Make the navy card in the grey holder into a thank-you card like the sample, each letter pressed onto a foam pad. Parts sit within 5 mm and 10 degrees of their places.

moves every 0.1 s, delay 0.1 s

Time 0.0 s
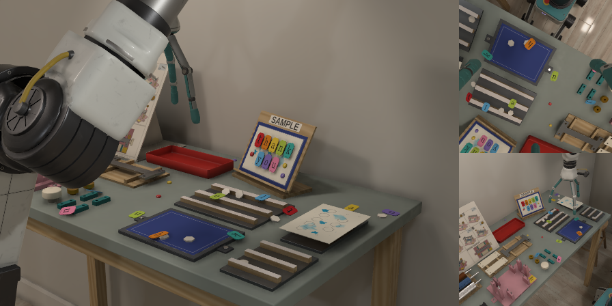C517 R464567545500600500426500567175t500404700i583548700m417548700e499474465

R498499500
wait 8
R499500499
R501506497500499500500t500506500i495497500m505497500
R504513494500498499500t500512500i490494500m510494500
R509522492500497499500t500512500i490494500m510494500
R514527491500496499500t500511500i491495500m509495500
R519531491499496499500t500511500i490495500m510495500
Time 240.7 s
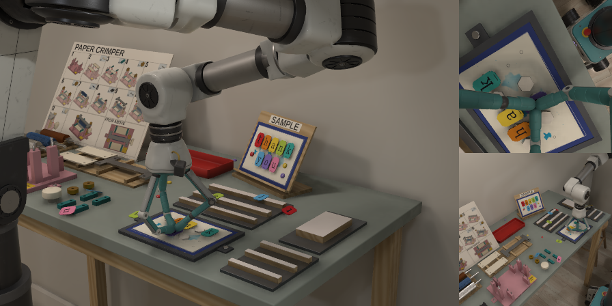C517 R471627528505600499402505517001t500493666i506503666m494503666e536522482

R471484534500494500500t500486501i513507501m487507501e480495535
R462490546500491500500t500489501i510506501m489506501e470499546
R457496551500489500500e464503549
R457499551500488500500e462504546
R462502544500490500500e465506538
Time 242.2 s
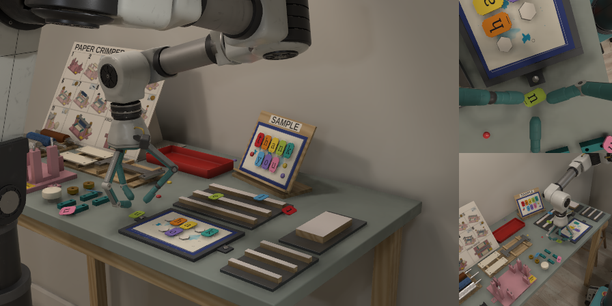C517 R449624555505600500400505499032t500477668i519511667m480511667e516523508

R498518500
R498516500
R499513500
R499509499
hold
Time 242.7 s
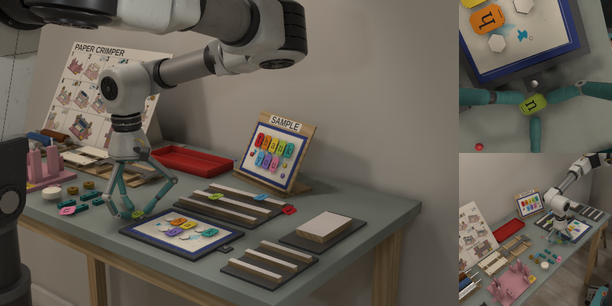C517 R449630555505600500400505500032t500477668i519511667m480511667e514527508

hold
hold
Rt500505500i496498500m504498500
R499500500
Rt500505500i496498500
Rt500504500i496497500m504498500
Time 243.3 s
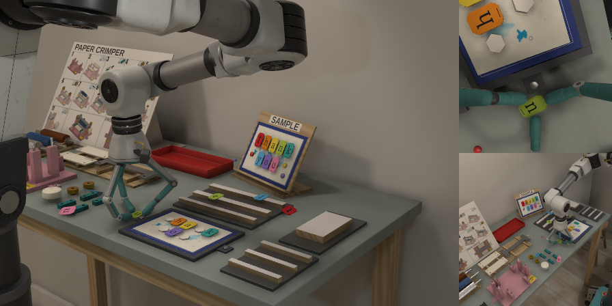C517 R449631554505600500400505500025t500481667i516510667m483510667e514527507

Rt500501500i499499500m501499500
Rt500502499i497498499m503498499
hold
Rt500503498m504498498
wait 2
R499496500t500503499m503498499
R500491499500499499500
R506482495500490499500
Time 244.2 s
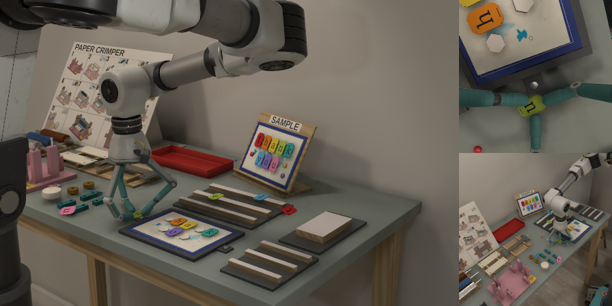C517 R449631554504600500400504500021t500483667i514508667m485509667e514527507

R512476491500477500500i499500499
R519477487500461500500
R522483484500448500500e524476482
R523490483500440500500e524478480
R523495483500436500500i499500500m503496498e523479479
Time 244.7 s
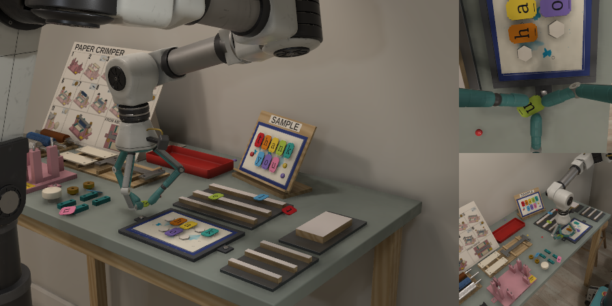C517 R455623551504600502407505464020t500484667i513508666m485510667e521521503

R523498484499435500500
R523498485499434500500
R522499485499434499500m503496498
R522499485500434500500
R522499484500435500500e518486476
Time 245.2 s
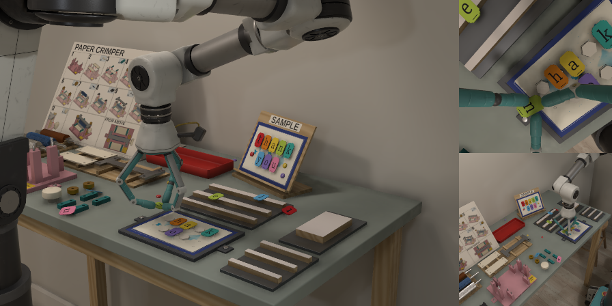C517 R464622545501600504471504404020t500484667i513508666m485509667e529513495

R523499485500435500500e517486476
R522499484500434500500e515485478
R522500484500434500500
R523500485500435500500
R524502484500437500500
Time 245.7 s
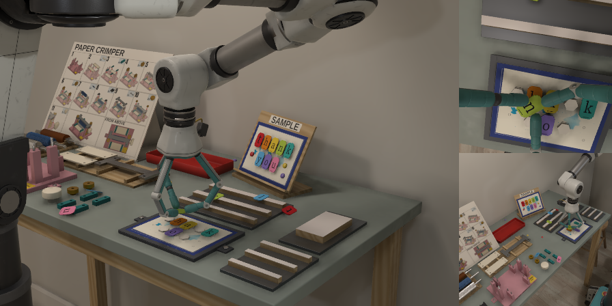C517 R474622539497600504559505419020t500484667i513508666m485509667e536508486

R523504485500445500500
R521506485500455500500
R514505490500471500500
hold
R501500498500494499500
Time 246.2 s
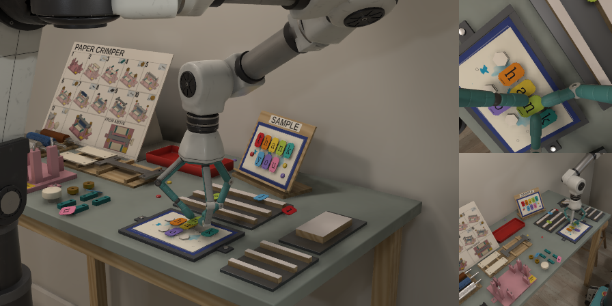C517 R483624533495600501598505479020t500484667i513508666m485509667e540506478

hold
hold
R498499500500500500500
hold
hold
R499502499500503500500i500500501e501500498
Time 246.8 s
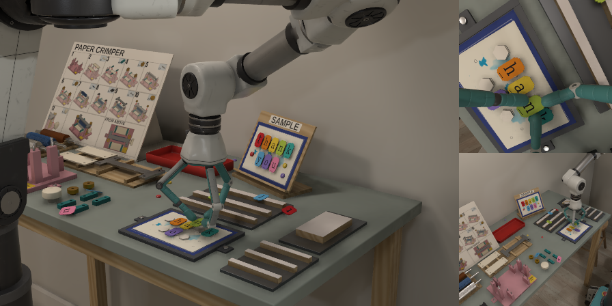C517 R484625532495600501599505484020t500484667i513508666m485509667e540506478

R499505498500506500500e501501498
R499507498i499499499
R498506499
hold
R499501500t500502499i500499500m502497498
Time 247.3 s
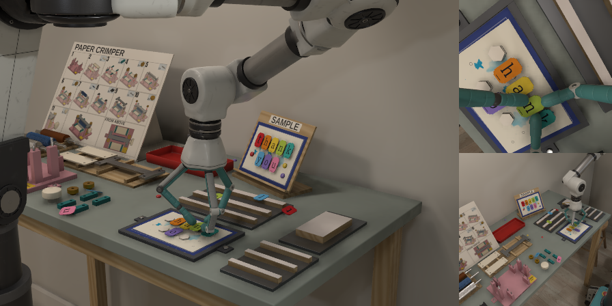C517 R483627532495600501598505479020t500484667i513508666m485509667e540507478

Rt500501499i500500501m501499499
Rt500499500m499500500
Ri501501500m499501500
Rt500498500i502502499m498501500
Rt500497500i504502500m498501500
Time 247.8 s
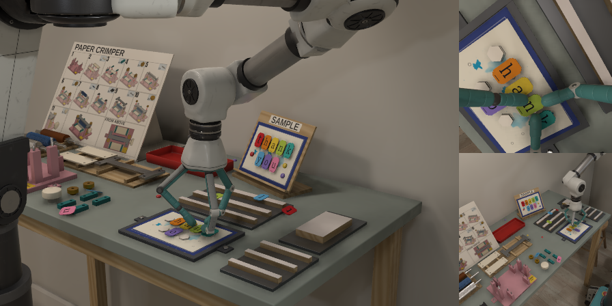C517 R484627532495600501598505479021t500483667i513508667m484510667e540507478

hold
hold
Ri502501500
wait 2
R498497499
R498495499t500502500i498499500m502499500
R497495498t500508500i493496500m507496500
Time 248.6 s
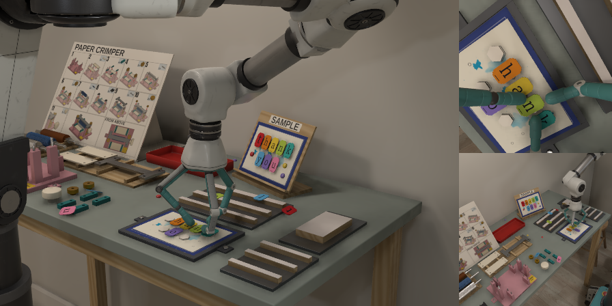C517 R484627532495600501598505479028t500480667i518511667m482510667e540507478

R497497497t500511500i490494500m510494500
R496499496t500502499i498499499m502499499
R496500496t500501500i499500500m501500500
R496501497i500500501m500500501
R497502498t500504499i496497499m504497499
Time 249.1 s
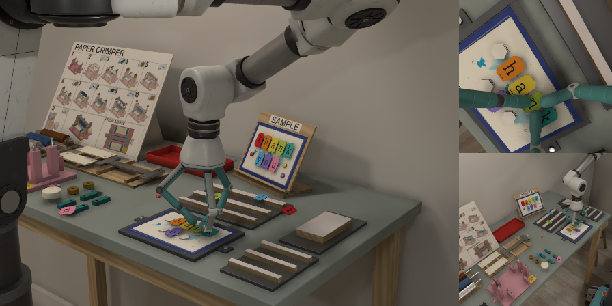C517 R483626531495600501598505479014t500487667i512507667m489507667e540507478

R498504499t500501500i499499500m501499500
R499505500i499499500m501499500
R499505500t500502499i498499499m503499499
R499504500t500500501i499500500m501500500
Rt500502500i498499499m502499499
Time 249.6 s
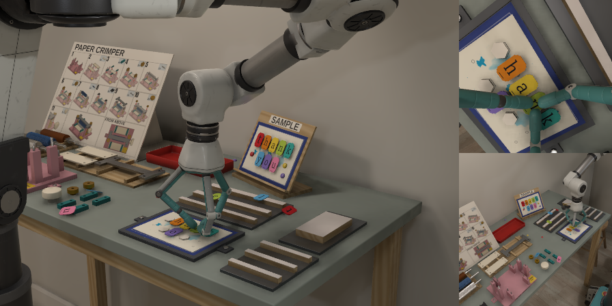C517 R482628531495600501598505479007t500490666i509505667m492505666e540508478

Ri498499500m501499500
hold
Rm501499500
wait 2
R500496499
R502489500500499499500
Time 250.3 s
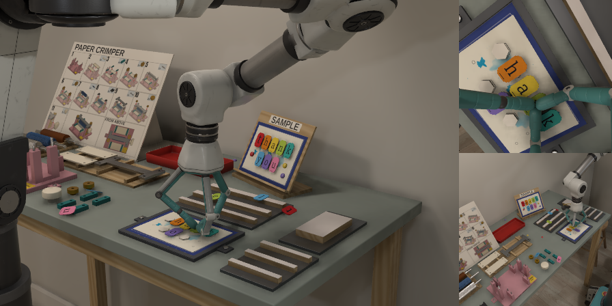C517 R482628531495600501598505479002t500492665i506504665m494503665e540508478

R511482507501494498500t500495501i504502501m496502501
R523477517503486497500t500486502i513507502m487508502
R539480529506473493500t500481501i518510501m482511501e504483492
R552487538508461490500t500485501i514508501m485509501e503483494
R560493543508453486500
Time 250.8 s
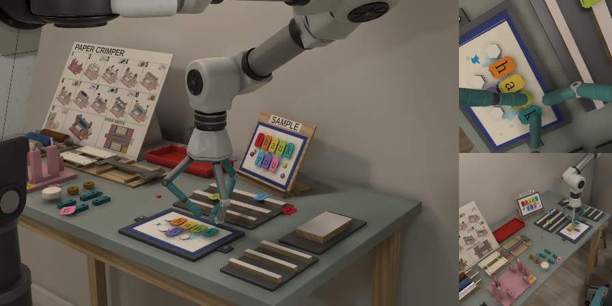C517 R489622535498600504600502492029t500478668i518510667m482510667e541504476

R564497545507451484500t500498500
R564498545506451482500i501501500
R562499544505453482500
R554502538503461483500
R543504530502470486500e497501507
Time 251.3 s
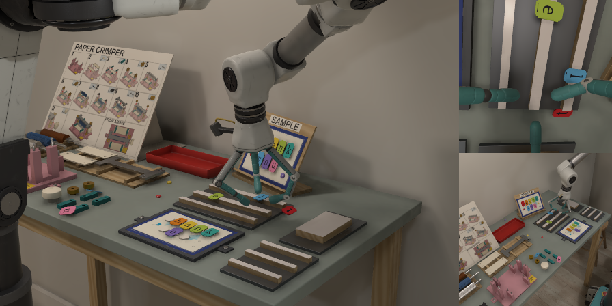C517 R516621555512598517581480555046t500471668i525515668m475515668e541500477

R526503519501482491500
R512501510501491495500
R503499503
hold
hold
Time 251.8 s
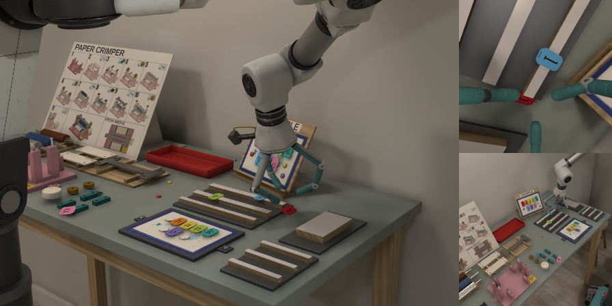C517 R528622563519596523561470574046t500471668i525515668m475515668e540500479

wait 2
R499504500
R500508500
R499511500
R499509499
R498507499
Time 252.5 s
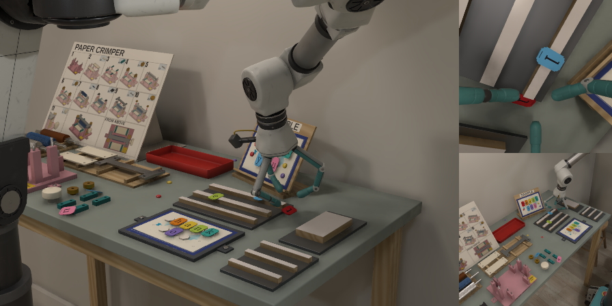C517 R528624563519595523561470574046t500471668i525515668m475515668e539501480

R499505499
R502503500
R506501500
R509499500
R511499500
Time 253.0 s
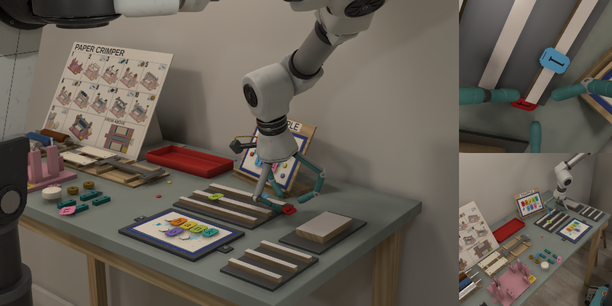C517 R529627563519595523561470574046t500471667i525515668m475515668e539503480

R511499500500499500500t500499500
R510499500
R507499500
hold
hold
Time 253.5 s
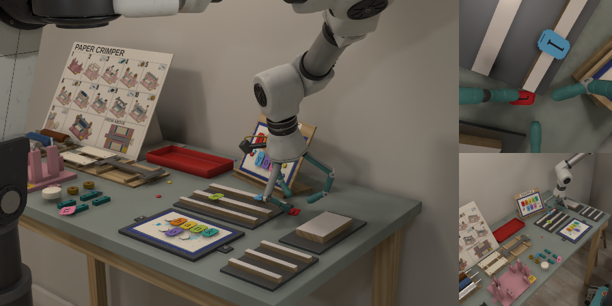C517 R533627564519595523560470574046t500470667i525515668m475515668e540504478

hold
R498493499
R497488499500499499500
R494489499503493498500e506500486
R492495499506486496500e508507480
R491500498509481495500e509508477
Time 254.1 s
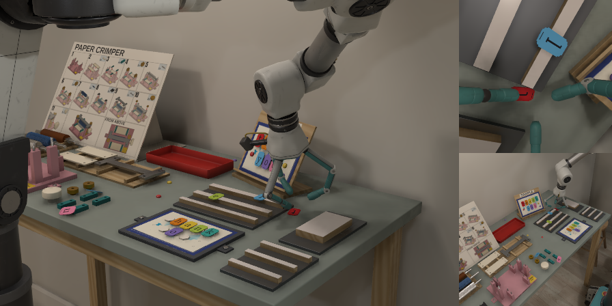C517 R533624564519595524558469575046t500470667i525515668m475515668e541503477

R491503498510479494500
R492504498507484495500
R494506499504491497500
R497505500
R499505500
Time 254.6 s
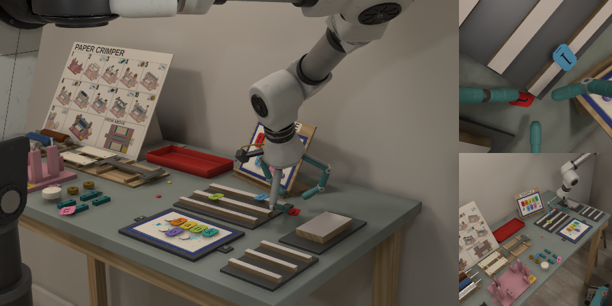C517 R531625564518591538537458583046t500470667i525515668m475515668e543505470

R499503500
hold
Rt500500501
hold
Rt500499501
hold
R499499500
Rt500498502
R500498501
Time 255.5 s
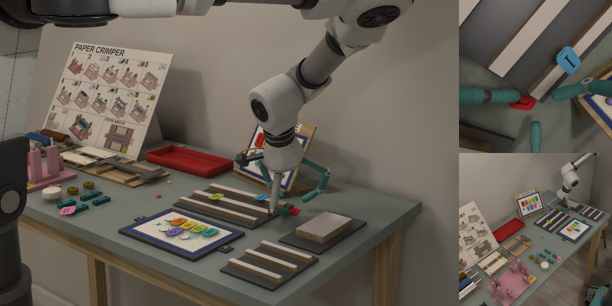C517 R531627564517591539537458583045t500472667i525515668m475515668e543506471

R503498503t500497502
R507499506
R510499507
R511500508
R512500508t500499500
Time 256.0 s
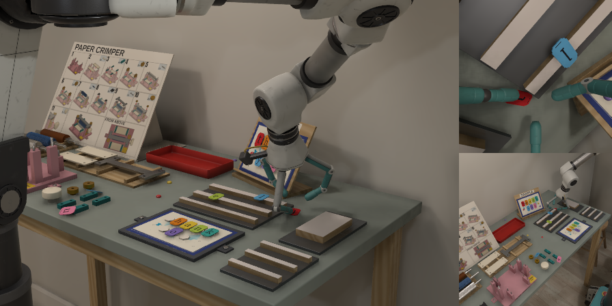C517 R533626566517591539537458583046t500470668i525515668m475515668e543506471

R511500508
R510500508
R508499506
hold
hold
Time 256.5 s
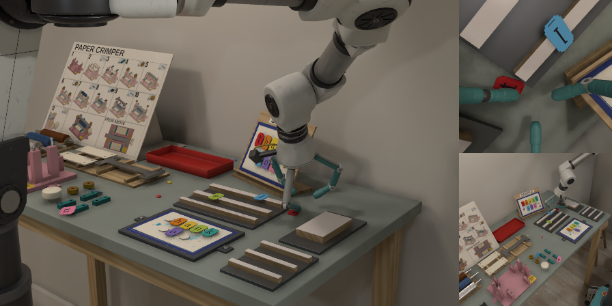C517 R537626569517591539537458583046t500470668i525515668m475515668e543506472

hold
R499499500
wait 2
R498496499t500500501
R496493498
R489492494500496500500
R481495489500493500500t500501499
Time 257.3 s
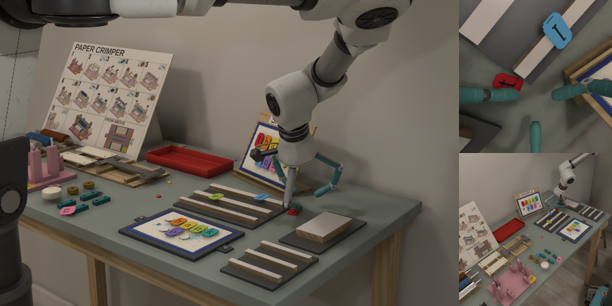C517 R538626569517591539537457583046t500470668i525515668m475515668e543506472

R475498485500490500500
R474500484500489500500
R481501489
R488504494500495500500
R495505498
